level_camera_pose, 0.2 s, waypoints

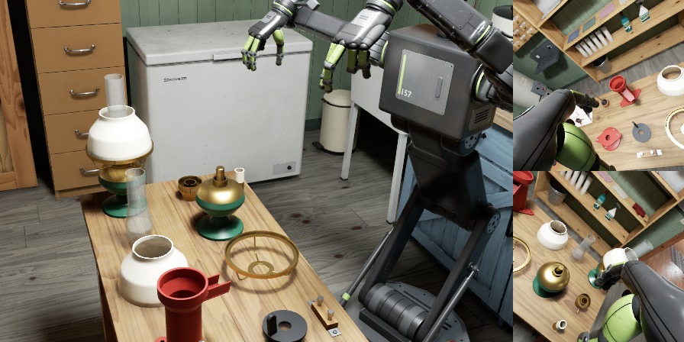R 41 495 1531, 1 100 0, -86 1 -51, 71, tips 15 4 125, 24 88 125, 6 91 125, -10 40 66, -21 39 60. L 193 380 1094, 0 100 0, 77 0 64, 96, tips 15 12 123, 23 -106 124, 6 -106 125, -10 -40 66, -21 -39 60. Base. Camera 939, 2 48 88, 100 -4 0
R510624633501600500414501449071t500500500i500500500m500500500r500500500l500500500 L548595524500600500577500564096t500500500i500500500m500500500r500500500l500500500 B500500500

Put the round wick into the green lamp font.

R507638635501600500405501468062t500505500i500496500m500495500 L548595523500600500577500564096
